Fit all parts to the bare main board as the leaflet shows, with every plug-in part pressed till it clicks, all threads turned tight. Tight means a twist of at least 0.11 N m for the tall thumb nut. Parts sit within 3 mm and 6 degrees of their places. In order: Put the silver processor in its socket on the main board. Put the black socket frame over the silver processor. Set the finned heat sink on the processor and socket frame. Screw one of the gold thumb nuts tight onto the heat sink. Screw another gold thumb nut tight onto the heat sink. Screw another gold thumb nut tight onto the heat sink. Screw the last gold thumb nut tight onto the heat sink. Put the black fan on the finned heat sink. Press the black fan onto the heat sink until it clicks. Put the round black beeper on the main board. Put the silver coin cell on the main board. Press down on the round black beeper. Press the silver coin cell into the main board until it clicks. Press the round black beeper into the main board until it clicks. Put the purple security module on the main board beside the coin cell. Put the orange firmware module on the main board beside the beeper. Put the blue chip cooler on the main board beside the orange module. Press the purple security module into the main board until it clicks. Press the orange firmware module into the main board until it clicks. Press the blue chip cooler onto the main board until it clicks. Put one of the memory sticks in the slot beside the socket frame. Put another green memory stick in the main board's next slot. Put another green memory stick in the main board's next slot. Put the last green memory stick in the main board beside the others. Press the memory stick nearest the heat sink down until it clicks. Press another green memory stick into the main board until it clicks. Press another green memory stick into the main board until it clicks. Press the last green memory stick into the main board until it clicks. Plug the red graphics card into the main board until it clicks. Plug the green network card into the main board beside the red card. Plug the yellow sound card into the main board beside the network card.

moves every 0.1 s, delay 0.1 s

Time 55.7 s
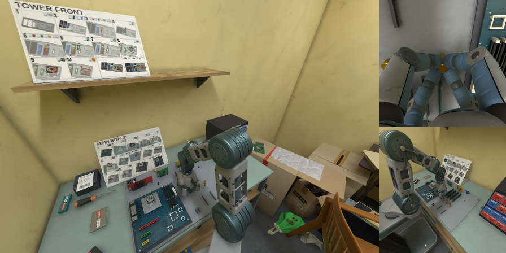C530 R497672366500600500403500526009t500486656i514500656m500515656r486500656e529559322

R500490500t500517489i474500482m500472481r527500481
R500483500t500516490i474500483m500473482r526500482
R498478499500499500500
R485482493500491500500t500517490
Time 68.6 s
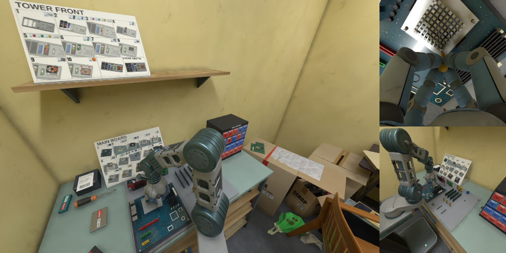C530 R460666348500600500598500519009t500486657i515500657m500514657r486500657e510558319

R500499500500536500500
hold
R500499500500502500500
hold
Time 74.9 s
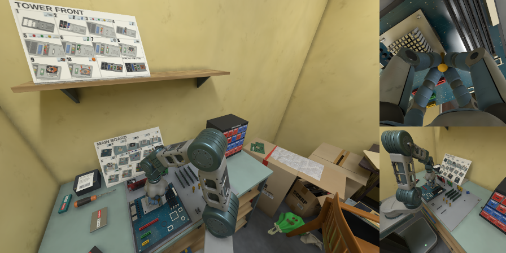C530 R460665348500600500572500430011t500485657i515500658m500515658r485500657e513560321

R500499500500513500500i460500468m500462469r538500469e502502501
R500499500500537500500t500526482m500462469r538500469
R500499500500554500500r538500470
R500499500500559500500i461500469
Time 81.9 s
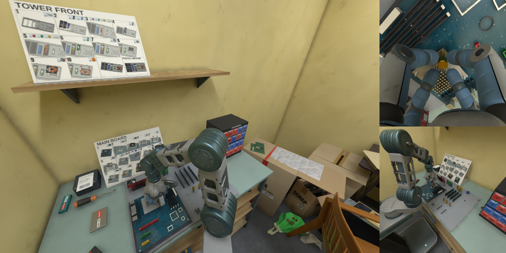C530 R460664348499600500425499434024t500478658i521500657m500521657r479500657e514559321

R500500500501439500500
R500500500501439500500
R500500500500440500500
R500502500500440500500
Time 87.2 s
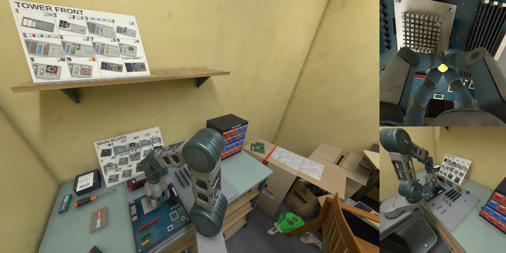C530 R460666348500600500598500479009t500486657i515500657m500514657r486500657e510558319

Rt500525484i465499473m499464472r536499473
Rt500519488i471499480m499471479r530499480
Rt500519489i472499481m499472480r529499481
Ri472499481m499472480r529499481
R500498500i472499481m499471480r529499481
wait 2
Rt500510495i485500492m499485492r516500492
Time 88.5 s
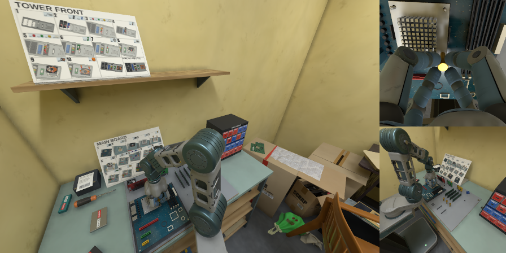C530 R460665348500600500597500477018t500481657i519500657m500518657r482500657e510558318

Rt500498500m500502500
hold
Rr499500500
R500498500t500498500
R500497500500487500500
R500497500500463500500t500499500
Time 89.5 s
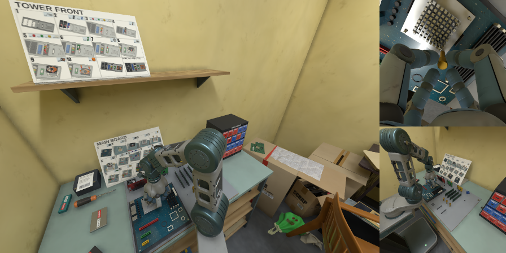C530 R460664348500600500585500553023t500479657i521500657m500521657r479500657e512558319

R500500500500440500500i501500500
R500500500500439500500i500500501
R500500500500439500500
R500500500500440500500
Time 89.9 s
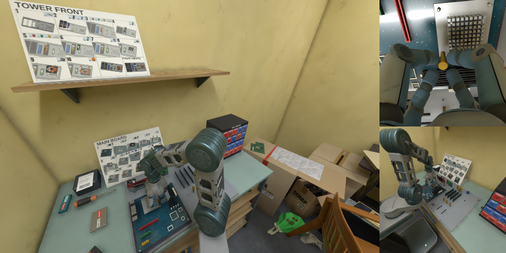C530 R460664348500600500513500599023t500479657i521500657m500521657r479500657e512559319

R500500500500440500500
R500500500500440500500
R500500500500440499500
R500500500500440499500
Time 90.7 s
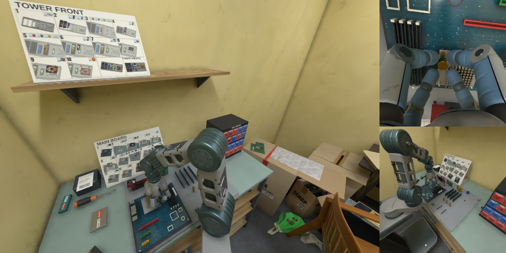C530 R460664348500600500400500493023t500479657i521500658m500521657r479500657e513559320

R500500500500440500500
R500499500500440500500
R500499500500440500500
R500500500500440500500
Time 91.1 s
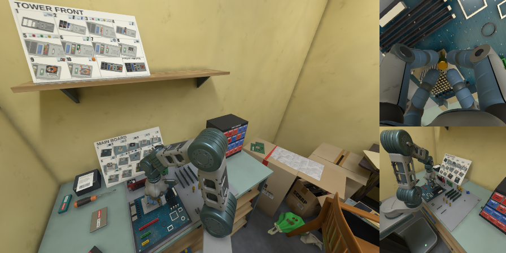C530 R460664348500600500433500425023t500479657i521500658m500521657r479500657e513559321

R501500500500440500500
R500500500500440500500
R500501500500440500500
R500503500500439500500
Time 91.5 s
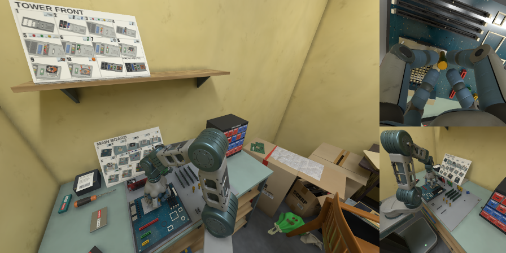C530 R460664348500600499526499403023t500479657i521500658m500521657r479500657e514560321

R500504500500453500500
R500502500500477500500
hold
hold
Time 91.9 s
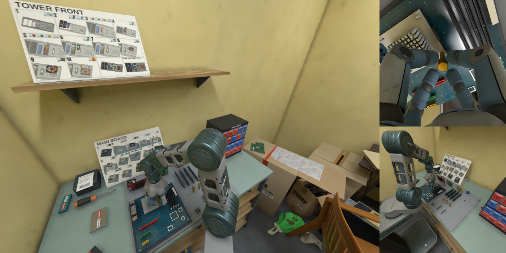C530 R460665348500600499572499431023t500479657i521500658m500521657r479500657e513560321

R500500500500500500500
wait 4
R500501500
hold
hold
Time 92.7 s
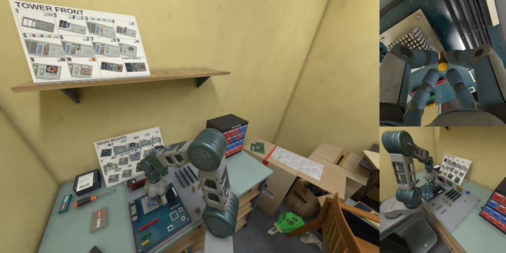C530 R460665348500600499572499431023t500479657i521500658m500521657r479500657e513560321

hold
Rt500510500i495500500m500496500r510500500
hold
Rt500504500i495500500m500496500r504500500
Rt500499500i494500500m500495500
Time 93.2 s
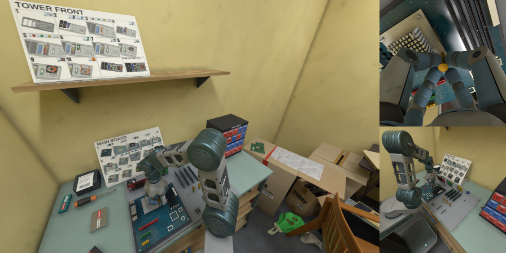C530 R460665348500600500572500431014t500485658i518500658m500518657r484500658e513560321

Ri499500499m500495500
Rt500501499i498500499m500499500r502500499
Rt500512494i483500491m500486492r518500491
Rt500523487i468500479m500471480r532500479
Rt500523486i466500477m500469478r533500477
Rt500520488i470500480m500472481r530500480
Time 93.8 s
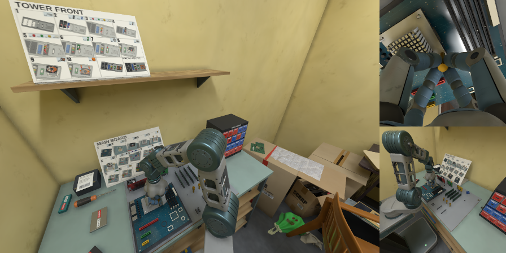C530 R460665348500600499572499431010t500486657i515500657m500515657r486500657e513560321

R500499500501513500500
R500499500501536500500e504502500
R500499500500553500500t500521488i469500479m500471480r531500479
R501499500500559501500t500523485i465500474m500467476r534500475
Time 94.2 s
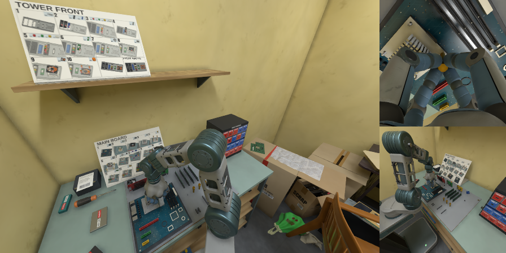C530 R459666349500600500535500406010t500486657i515500657m500515657r486500657e513561322

R500499500500560500500t500526483i462500470m500464472r538500471
R500499500500560500500t500527482i461500468m500463470r539500469
R500499500500559500500
R500499500500559500500
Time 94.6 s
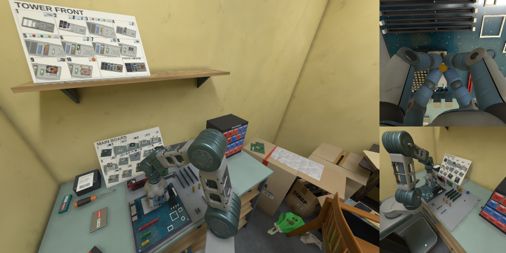C530 R460666348500600500451500413009t500486657i514500657m500514656r486500657e513560322

R500499500500547500500
R500499500500524500500
hold
Rt500525484i463499472m500465473r536499472
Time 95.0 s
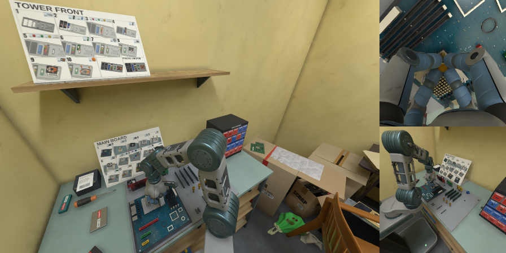C530 R460666349500600500419500441009t500486657i514500657m500514656r486500657e513560321

Rt500520488i470499480m500472481r530499480
Rt500519489i471499481m500473482r529499481
Ri471499481r529499481
R500498499i471499481r529499481
Ri471499480r529499481
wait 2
R500498500500524500500t500522487i467499477m500469478r533499477
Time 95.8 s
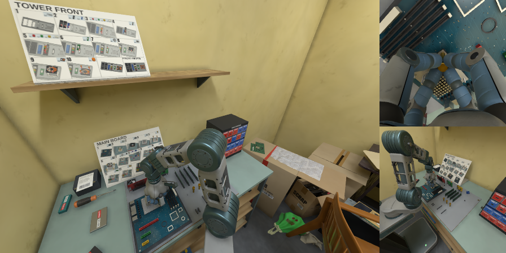C530 R460666348500600500419500441010t500486657i515500657m500514657r486500657e513560321

R500498500500548500500t500524484i464499473m500466474r536499473
R500498500500559500500t500527482i461499469m500463470r539499469
R500498500500560500500i461499469r539499469
R500498500500560500500i461499469r539499469
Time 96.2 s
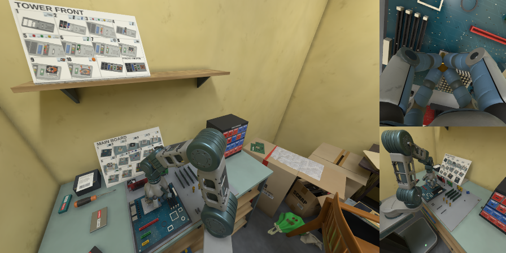C530 R460666348500600500401500514009t500486657i514500657m500514656r486500657e512560321

R500498499500559500500i461499469r539499469
R500498499500559500500
R500498500500556500500i461499469r539499469
R500498500500536500500i461499469r539499469
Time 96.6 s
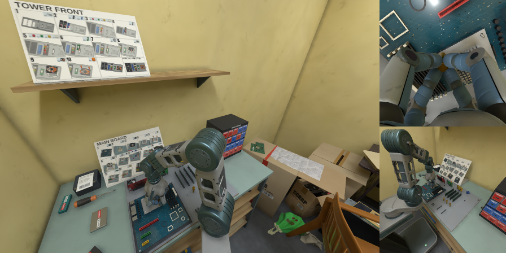C530 R460666348500600500446500584009t500486657i514500657m500514656r486500657e512559320

Ri461499469r539499469
Rt500524484i463499472m500465473r536499472
Rt500519489i470498480m500472481r530498480
Ri471498480r529498481
Ri471498480r529498481
Ri470498480r529498481
R500497499i470498480r529498481
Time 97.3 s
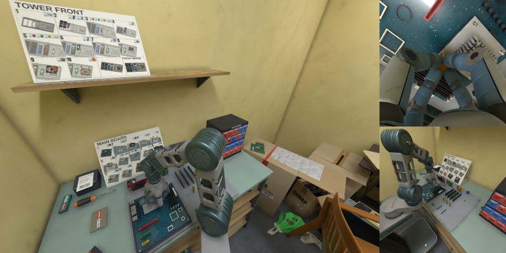C530 R460666348500600500456500590010t500486657i515500657m500514657r486500657e512559320

Ri470498480r529498481
Rt500520488i469498478m499470479r531498479
Rt500523486i465498475m499467476r535498475
Rt500525484i462498471m499464472r538498471
R500497500500513500500t500526482i461498468m499462469r539498469
R500497500500537500500i461498468r539498469e503501501
R500497500500553500500i461498468r539498469
R500497500501559500500t500526483i461498469r539498469
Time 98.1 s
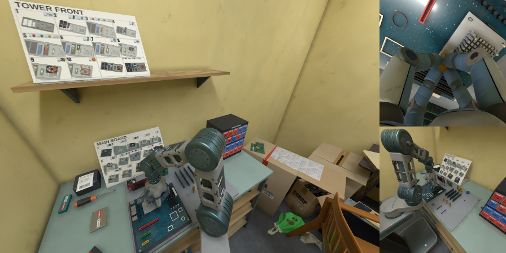C530 R460666348500600500478500598009t500486656i514500657m500514656r486500657e512559321

R500497500501560500500i461498469r539498469
R500497500500560500500i461498469r539498469
R500497500500559501500i461498469r539498469
R500497500500559500500i461498469r539498469
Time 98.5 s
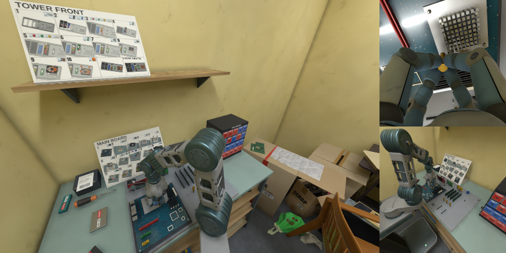C530 R460666348500600500568500573009t500486656i514500657m500514656r486500657e511559320

R500497500500547500500i461498469r539498469
R500497500500524500500i461498469r539498469
Ri461498469r539498469
Ri461498469r539498469
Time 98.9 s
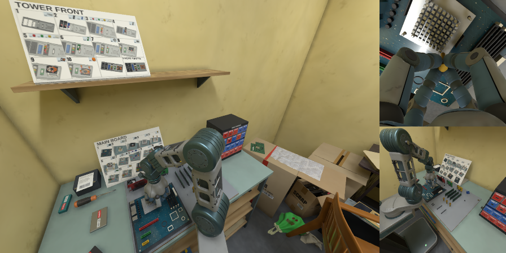C530 R460666348500600499596500528009t500486656i514500657m500514656r486500657e511558319

Ri461498469r539498469
Rt500514493i478499487m500479487r522499487
Rt500499500i501500500m500499500r499500500
Rt500498500i502500500m500502500r498500500
Rt500496500i504500500m500504500r496500500
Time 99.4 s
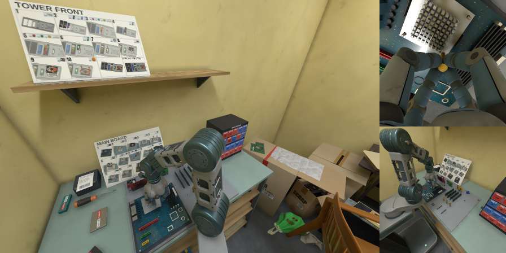C530 R460665348500600500596500528014t500484657i517500658m500516657r484500658e511558319

Rt500497499i503500499m500503499r497500499
hold
Rt500498500i503500500m500502500r498500500
Rr498500500
R501499499t500498501m500502501
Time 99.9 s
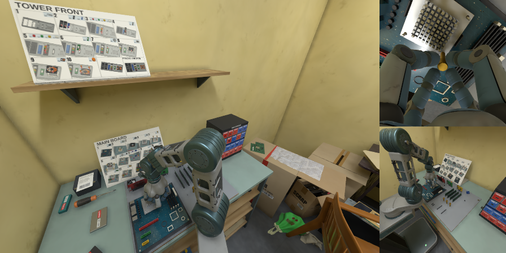C530 R460665349500600500596500528020t500480657i520500657m500520657r480500657e511558319

R500498500
R500497500500488500500
R500498500500465500500
R500498500500449500500r499500500
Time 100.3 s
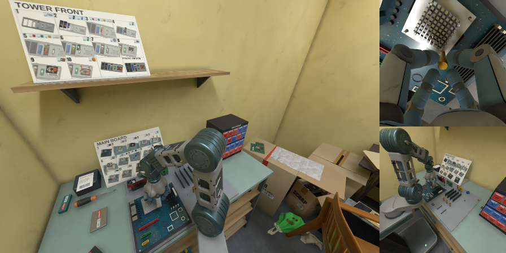C530 R460664348500600500587500549023t500479657i521500657m500521657r479500657e512558319

R500499500500443500500
R500500500500442500500
R500500500500443500500
R500500500500443500500
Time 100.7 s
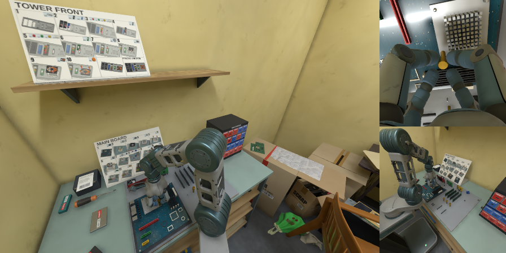C530 R460664348500600500522500598023t500479657i521500657m500521657r479500657e512559320

R500500500500442500500
R500500500500442500500
R500500500500443500500
R500500500500443500500
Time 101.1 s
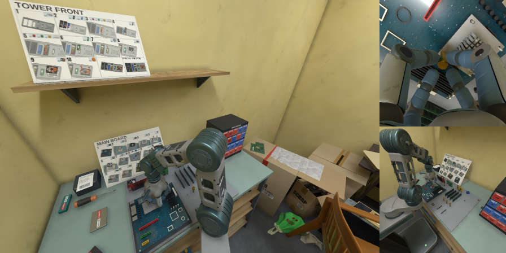C530 R460664348500600500442500581023t500479657i521500657m500521657r479500657e513559320

R500499500500442500500
R500499500500442500500
R500500500500443500500
R500500500500443499500
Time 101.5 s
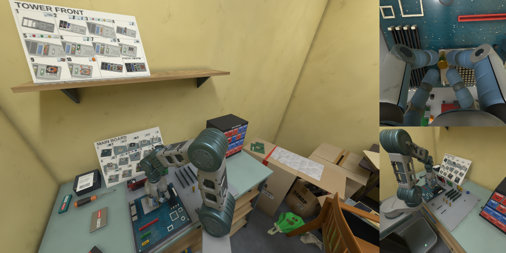C530 R460664348499600500401499510023t500479657i521500657m500521657r479500657e513559320

R500500500500443499500
R500501500500442500500
R500503500500442500500
R500503500500455500500
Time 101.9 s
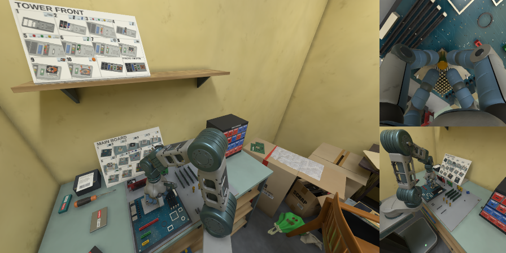C530 R460664348500600500426500432023t500479657i521500657m500521657r479500657e513559321

R500502500500478500500
R500501500500494500500
hold
hold
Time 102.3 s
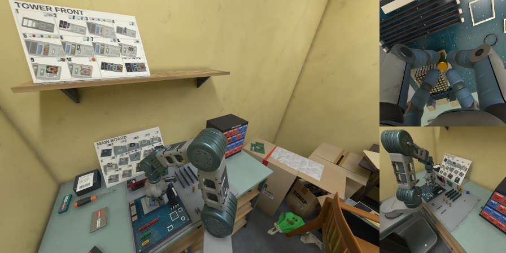C530 R460665348500600500441500419023t500479657i521500657m500521657r479500657e513560321

Rr500500501
hold
R500501500
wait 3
Rt500505500i496500500m500495500r506500499
hold
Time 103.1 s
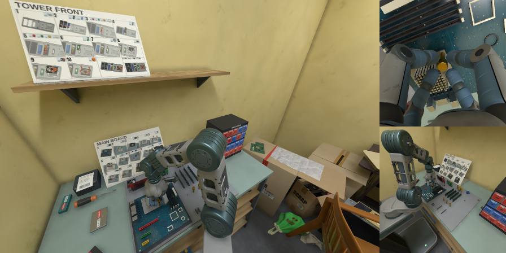C530 R460665348500600500441500419023t500479657i521500657m500521657r478500658e513560321

Ri495500500m500495500r506500500
Rt500505500i495500500m500495500r505500500
Rt500499500i495500500m500499500r499500500
Rt500505498i493500497m500492496r508500496
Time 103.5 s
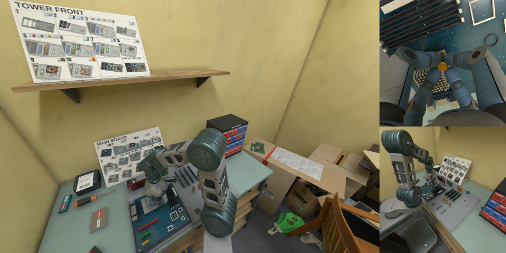C530 R460665348500600500441500419014t500484658i517500658m500516658r484500658e513560321

Rt500515491i477500486m500476485r524500485
R500501500t500521487i471500479m500469479r532500479
R500500500500513500500r530500480e503502501
R500500500500536500500t500519489i472500481
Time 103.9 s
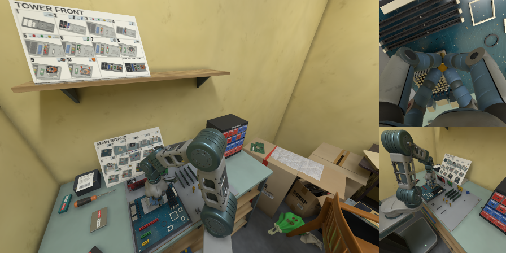C530 R460666348500600500436500424010t500485656i514500657m500514657r485500657e513560321

R500499500500553500500t500518489m500471481
R500499500500559500500t500519488i471500480m500469479r531500479
R500499500500560500500t500522486i467500476m500466475r534500475
R500499500500560500500t500521487i468500477m500467476r533500476
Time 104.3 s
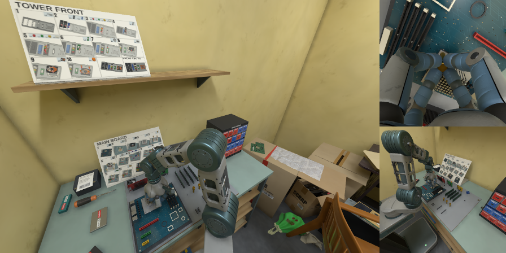C530 R460666348500600500401500483010t500485656i514500657m500514657r485500657e513560321

R500499500500560500500t500518490i473500482m500471481r529500481
R500499500500560500500t500519488i471500479m500470479r531500479
R500499500500547500500t500522486i467500475m500466475r534500475
R500499500500524500500t500524484i464500472m500463471r537500471
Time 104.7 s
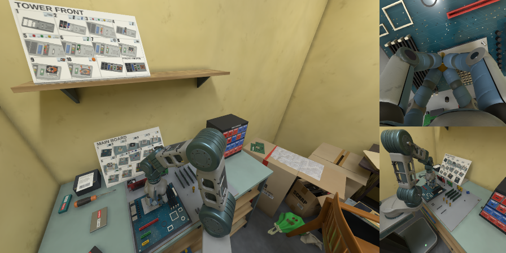C530 R460666348500600500426500567010t500485656i514500657m500514657r485500657e512559321

Rt500525483i463500470m500461469r539500469
hold
R500499500500501500500
hold
hold
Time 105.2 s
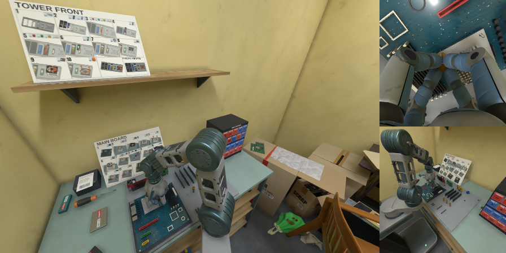C530 R460666348500600500430500572009t500486656i514500656m500514657r486500657e512559321

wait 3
R500498500
hold
hold
R500498500500525500500
R500498500500549500500
R500498500500560500500
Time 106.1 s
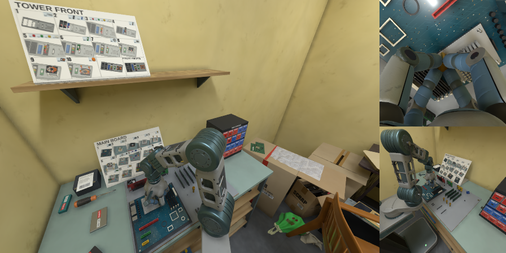C530 R460666348500600500448500586009t500486656i514500656m500514657r486500657e512559320

R500498500500557500500e502500501
R500498500500537500500
R501498500500515501500
hold
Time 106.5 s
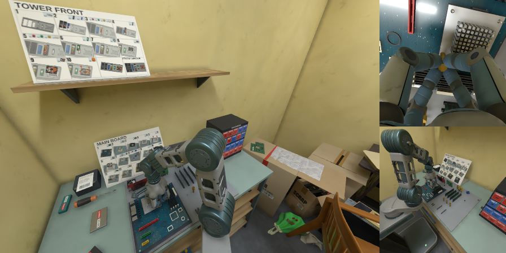C530 R460666348500600500509500600009t500486656i514500656m500514657r486500657e512559321

R500498500500502500500
hold
Rt500519489i470500479m499469479r531500479
Rt500507496i489500494m500489494r511500494
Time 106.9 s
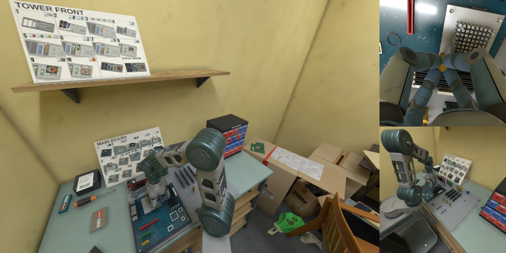C530 R460666348500600500509500600010t500486656i514500656m500514657r485500657e512559321

Rt500499500i501500500m500501500r499500500
Rt500497500i503500500m500503500r497500500
Rt500496500i504500500m500504500r496500500
hold
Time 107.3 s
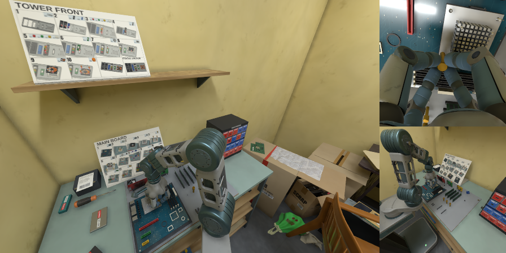C530 R460665349500600500511500599016t500482657i517500657m500517657r482500657e512559321

hold
Ri502500500m500503500r498500500
Rm500502500
R501495500i502500500
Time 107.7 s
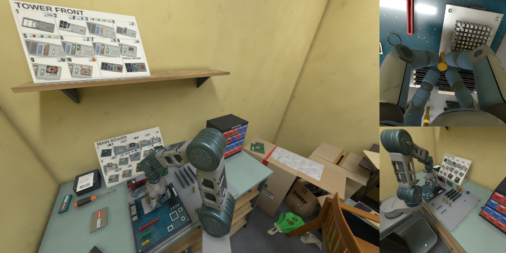C530 R460665349500600500511500599021t500480656i519500656m500520657r480500657e512559321

R503490500i503500501
R511489505t500499500m500501500
R521492510r499500500
R528495514t500498501
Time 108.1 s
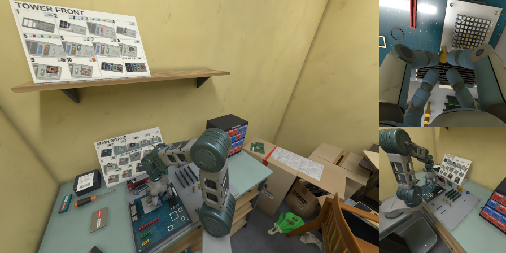C530 R463662350500600500511500599022t500480656i521500657m500521657r479500657e515559320

R529497515
R525498513
R519499509
R510499504
